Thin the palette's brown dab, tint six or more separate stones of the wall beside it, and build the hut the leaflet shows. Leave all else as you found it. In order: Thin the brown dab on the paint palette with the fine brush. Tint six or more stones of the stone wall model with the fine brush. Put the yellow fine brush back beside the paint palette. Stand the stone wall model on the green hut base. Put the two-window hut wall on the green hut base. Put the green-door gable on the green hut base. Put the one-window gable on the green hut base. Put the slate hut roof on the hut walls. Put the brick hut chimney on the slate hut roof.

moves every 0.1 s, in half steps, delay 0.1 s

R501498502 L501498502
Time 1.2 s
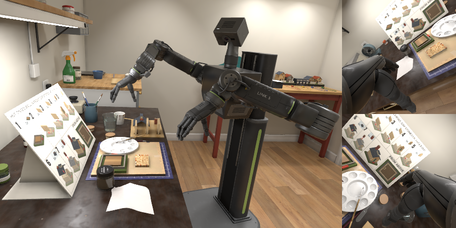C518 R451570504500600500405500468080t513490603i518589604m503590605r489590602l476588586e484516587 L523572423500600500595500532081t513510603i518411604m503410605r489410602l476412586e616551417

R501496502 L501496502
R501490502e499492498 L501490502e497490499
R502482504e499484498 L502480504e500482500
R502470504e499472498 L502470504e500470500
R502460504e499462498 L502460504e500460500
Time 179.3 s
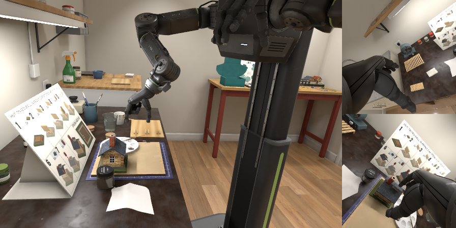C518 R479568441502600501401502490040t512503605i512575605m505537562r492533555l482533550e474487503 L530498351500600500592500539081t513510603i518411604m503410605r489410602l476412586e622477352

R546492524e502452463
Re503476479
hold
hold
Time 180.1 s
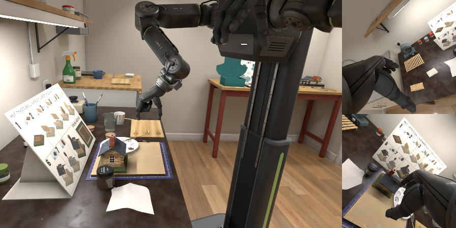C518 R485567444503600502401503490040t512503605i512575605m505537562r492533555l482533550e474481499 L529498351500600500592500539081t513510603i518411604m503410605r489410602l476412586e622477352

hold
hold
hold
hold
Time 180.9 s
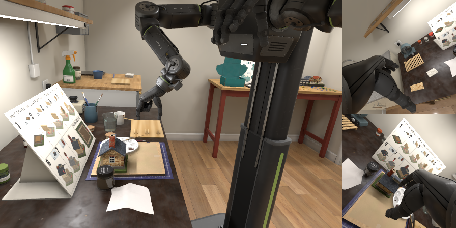C518 R485567444503600502401503490040t512503605i512575605m505537562r492533555l482533550e474481499 L529498351500600500592500539081t513510603i518411604m503410605r489410602l476412586e622477352

hold
hold
hold
hold
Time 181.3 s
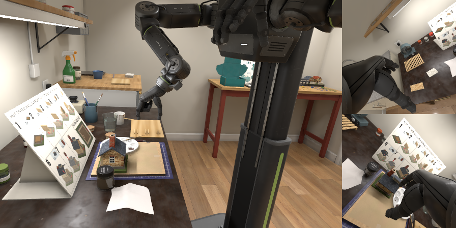C518 R485567444503600502401503490040t512503605i512575605m505537562r492533555l482533550e474481499 L529498351500600500592500539081t513510603i518411604m503410605r489410602l476412586e622477352

done
